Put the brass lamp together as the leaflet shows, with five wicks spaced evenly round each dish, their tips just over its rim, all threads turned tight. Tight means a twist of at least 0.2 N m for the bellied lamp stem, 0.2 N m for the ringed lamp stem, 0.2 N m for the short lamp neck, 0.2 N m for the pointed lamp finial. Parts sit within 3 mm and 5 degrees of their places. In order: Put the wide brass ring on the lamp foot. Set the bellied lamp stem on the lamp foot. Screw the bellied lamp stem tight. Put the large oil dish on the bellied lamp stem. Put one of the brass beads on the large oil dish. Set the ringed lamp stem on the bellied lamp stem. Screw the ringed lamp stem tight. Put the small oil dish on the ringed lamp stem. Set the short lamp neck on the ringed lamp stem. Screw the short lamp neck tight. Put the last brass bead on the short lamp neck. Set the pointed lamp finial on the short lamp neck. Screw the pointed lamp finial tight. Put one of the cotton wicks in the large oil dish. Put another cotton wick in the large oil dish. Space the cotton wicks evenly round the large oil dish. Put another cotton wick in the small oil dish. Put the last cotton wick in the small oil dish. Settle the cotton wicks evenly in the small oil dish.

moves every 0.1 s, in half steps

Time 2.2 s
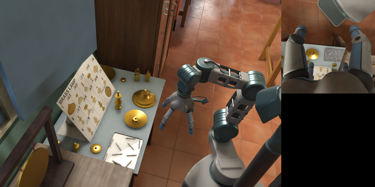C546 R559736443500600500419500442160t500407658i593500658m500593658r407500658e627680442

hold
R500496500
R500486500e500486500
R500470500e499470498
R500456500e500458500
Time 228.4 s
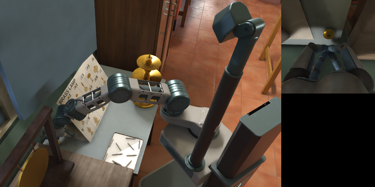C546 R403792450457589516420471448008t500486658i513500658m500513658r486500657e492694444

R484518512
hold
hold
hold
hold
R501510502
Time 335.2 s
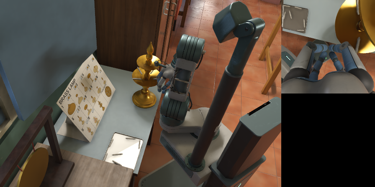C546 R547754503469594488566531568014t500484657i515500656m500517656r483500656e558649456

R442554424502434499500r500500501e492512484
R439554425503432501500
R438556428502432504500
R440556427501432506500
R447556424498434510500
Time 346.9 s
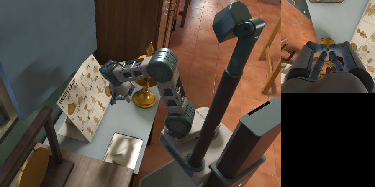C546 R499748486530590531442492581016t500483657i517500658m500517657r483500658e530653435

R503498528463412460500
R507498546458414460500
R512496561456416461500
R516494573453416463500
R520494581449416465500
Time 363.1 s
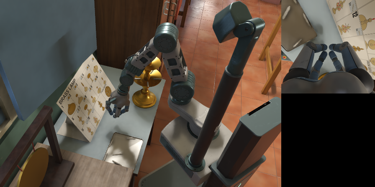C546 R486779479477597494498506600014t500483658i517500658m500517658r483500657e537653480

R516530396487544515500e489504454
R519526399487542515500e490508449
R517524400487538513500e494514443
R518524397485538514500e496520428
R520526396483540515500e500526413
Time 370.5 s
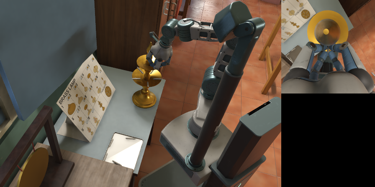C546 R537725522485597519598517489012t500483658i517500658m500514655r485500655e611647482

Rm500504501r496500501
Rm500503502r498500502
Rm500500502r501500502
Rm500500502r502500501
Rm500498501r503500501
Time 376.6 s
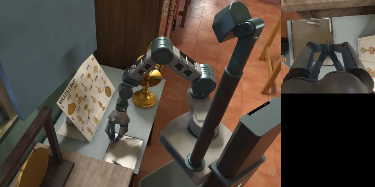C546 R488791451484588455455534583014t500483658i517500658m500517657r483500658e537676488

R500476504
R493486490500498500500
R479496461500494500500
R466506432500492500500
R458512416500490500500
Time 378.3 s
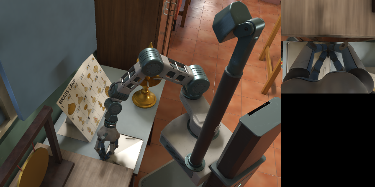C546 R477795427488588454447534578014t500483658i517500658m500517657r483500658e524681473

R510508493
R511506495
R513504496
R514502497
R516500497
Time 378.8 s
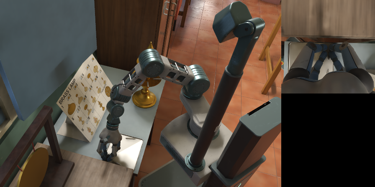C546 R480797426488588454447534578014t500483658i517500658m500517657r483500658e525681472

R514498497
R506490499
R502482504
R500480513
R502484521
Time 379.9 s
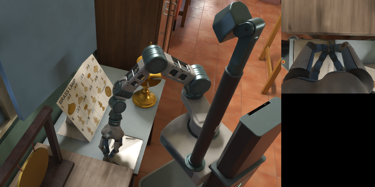C546 R482792429488588453447534578014t500483658i517500658m500517657r483500658e528678474

R500508500500508500500
R500516500500516500500
R502520499500518500500e508508494
R502520499501518502500
R500516500
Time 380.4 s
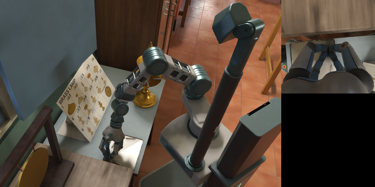C546 R482796429483588455457534584014t500483658i517500658m500517657r483500658e529679473

R500512500500504500500
R500508500
hold
Rm500501501r498500501
hold
Rm500494500r506500499
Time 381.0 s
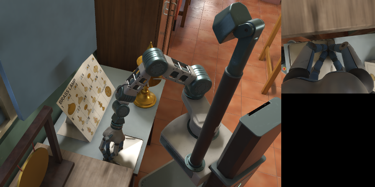C546 R482798429482588456458534584013t500483658i517500658m500516657r485500657e528680472

Rm500489494r511500494
Rm500491495
Rm500496497r506500497
Rr504501498
Rm500498499
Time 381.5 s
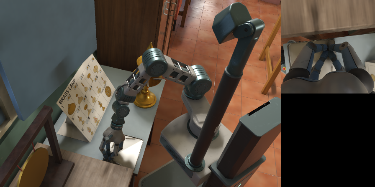C546 R482798429482588456458534584008t500483658i517500658m500511655r490500655e528680472

Rr503500499
hold
hold
hold
R500476500
R500446500
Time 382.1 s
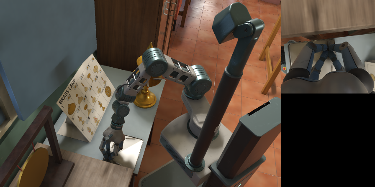C546 R482796429482588456458534584009t500483658i517500658m500511655r490500655e529679472

R500416500
R500398500
R504390503
R506390508
R513398518501502497500
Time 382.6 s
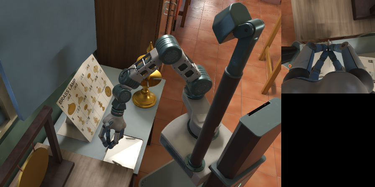C546 R482770429481588456458534584009t500483658i517500658m500511655r490500655e543663476

R519406529500504496500
R526416543500506496500
R535424557499508494500
R541432569501510493500
R547438577503510492500
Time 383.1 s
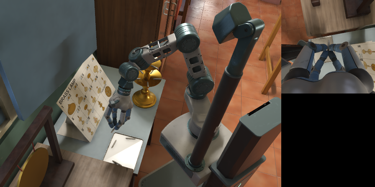C546 R490748442481589457465535587009t500483658i517500658m500511655r490500655e561654483

R550442583502510490500
R553444585500510491500
R556446586503512492500
R560450584505512491500
R562454581505512491500
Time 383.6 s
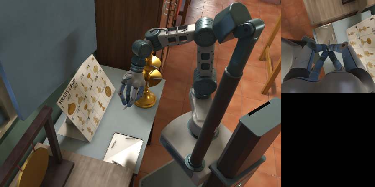C546 R504733465483591461477534591009t500483658i517500658m500511655r490500655e580649488

R564456580507514492500
R570460579510514493500
R577464578510514493500
R578466577511516495500
R580466576513516494500e566494485
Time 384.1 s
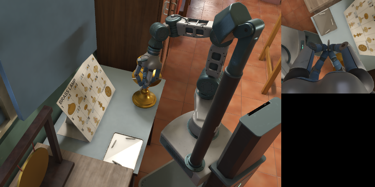C546 R523722486482594471492528596009t500483658i517500658m500511655r490500655e599648486

R579468575513516494500
R577470576513518496500
R568474580512520496500
R560476586509522496500
R547482595506526495500
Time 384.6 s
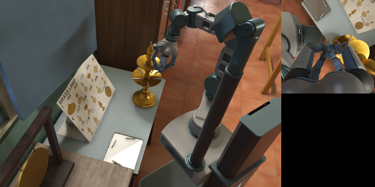C546 R543714507481597484509518598009t500483658i517500658m500511655r490500655e611647481

R533490599506528495500
R519496607504532496500
R509502605501534497500
R500510585502528499500
R493516557502518499500
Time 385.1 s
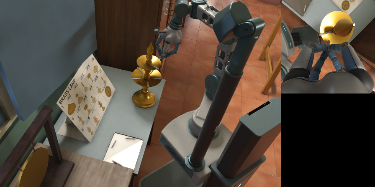C546 R547714533481598491536515592009t500483658i517500658m500511655r490500655e607648489

R488520530502510499500
R484522517502508499500
R483526506
R484528499
R483530497
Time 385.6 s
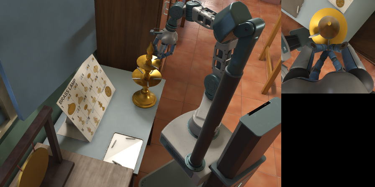C546 R544721538481598493541515590009t500483658i517500658m500511655r490500655e604648492

R484528495
R489516496
hold
R500500500
hold
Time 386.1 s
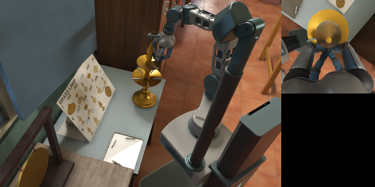C546 R541725537481598493541514590009t500483658i517500658m500511655r490500655e603648492

hold
Rm500505500r495500500
hold
Rm500505500
Rm500505500r495500500
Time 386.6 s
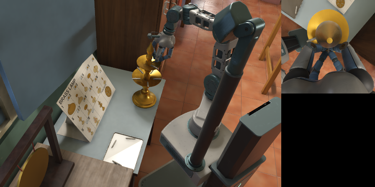C546 R541725537481598493541514590013t500483658i517500658m500515655r486500655e603648492

Rm500504501r495500501
Rm500502502r497500502
Rm500500502r499500502
Rr501500501
Rm500498501r502500501
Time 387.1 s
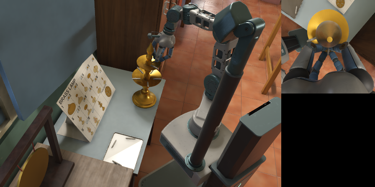C546 R542724537481598493542514590016t500483658i517500658m500518657r483500657e603648492

hold
Rm500498501r501500501
Rr498500502
R499500498m500499500r498500501
R502490499m500500499r499500500
R505476502m500501499
R509460505t500499500i501500500m500501500
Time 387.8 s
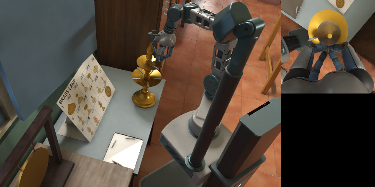C546 R542722537481598493542514590014t500483658i517500658m500517657r483500657e603648492

R513452500m500500501
R517454485502490499500
R522464463503476496500
R524482432504458494500i499500500e530496470
R524502408505442493500e540496455
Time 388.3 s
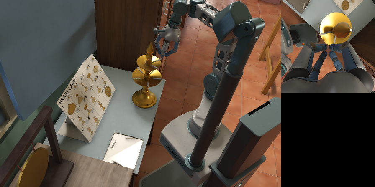C546 R547712530484598493526511596016t500482658i518500658m500517658r483500657e607647487

R514516402505434491500
R495524409505430491500t500501500
R470538421502426490500
R452548430499424489500
R436554438497420490500
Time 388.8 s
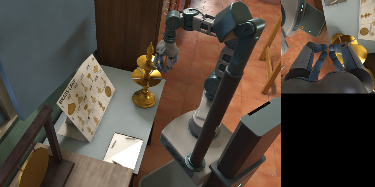C546 R544720507498600490462508592015t500483658i517500658m500517658r483500657e609647482

R427558442495418489500
R427562442491418491500
R427564442489420492500
R432564440489422492500
R438566437489424492500
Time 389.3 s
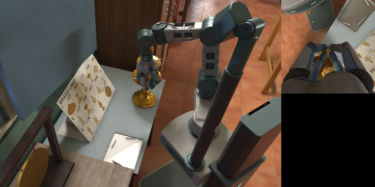C546 R526736491516598488411520540015t500483658i517500658m500517658r483500657e582649489

R444570436488428490500
R450574435488430490500
R456576433486432489500e396542480
R458576429485434487500e397552473
R461578430484436486500
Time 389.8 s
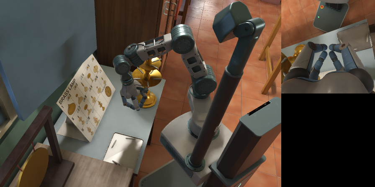C546 R513756473534594492408531475015t500483658i517500658m500517658r483500657e552659484

R463582434484438486500
R469586442483448488500
R476588452485458492500
R484594468490472494500
R488596481494484496500
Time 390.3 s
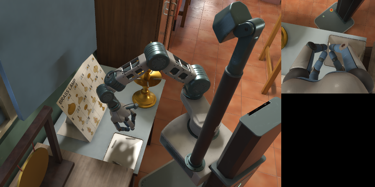C546 R506780459547588498433535434015t500483658i517500658m500517658r483500657e528676474

R494578492
R499556498498498501500
R501528502
R501510502
hold
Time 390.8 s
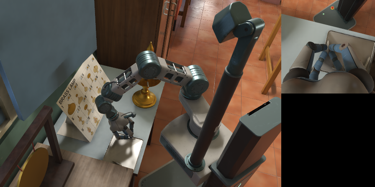C546 R505793458548588498436534431015t500483658i517500658m500517658r483500657e522684472

hold
R500498500
hold
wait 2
R509508500
R515516499
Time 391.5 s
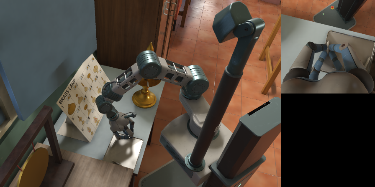C546 R506793458548588498436534431015t500483658i517500658m500517658r483500657e522684472

R516518497501498502500
R513512494
R506508490
R501506488
R498504487
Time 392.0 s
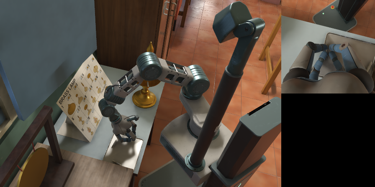C546 R508796456547588499436534431015t500483658i517500658m500517658r483500657e523685470

R499500489
R500490496
R496482502
R487480504
R480484505
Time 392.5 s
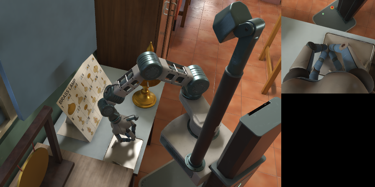C546 R507794455547588499436534431015t500483658i517500658m500517658r483500657e523683470

R484492503
hold
R500500500
hold
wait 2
R500514500500490500500e498514492
